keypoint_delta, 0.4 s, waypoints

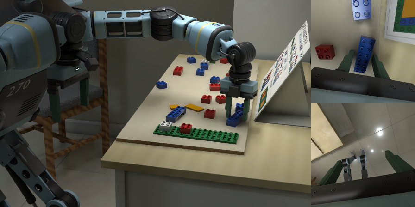R -210 464 1156, 0 100 0, -44 0 -90, 110. L 267 624 1499, 0 100 0, 86 0 -51, 46. Base. Camera 1436, 0 36 93, 100 0 0

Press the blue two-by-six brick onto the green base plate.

R500500500 L500500501466500520535500478 B500500500
